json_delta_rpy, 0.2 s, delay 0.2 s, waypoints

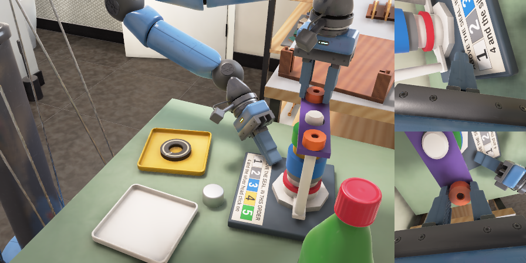R 679 -24 1056, -1 0 -100, -98 22 1, 33. L 618 -17 876, 61 -58 -55, -40 38 -84, 0. Base. Camera 644 -693 1418, -23 78 -58, 96 28 -1

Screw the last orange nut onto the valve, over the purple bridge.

{"right": {"position": {"x": 2.0, "y": 0.7, "z": -2.4}, "rotation": {"roll": -0.4, "pitch": -0.4, "yaw": -48.8}, "grip": 0.00}, "left": {"position": {"x": -0.4, "y": 0.6, "z": -9.1}, "rotation": {"roll": 0.7, "pitch": 0.9, "yaw": 0.0}}, "base": {"forward": -0.3, "left": 0.1, "turn_left": 0.0}}
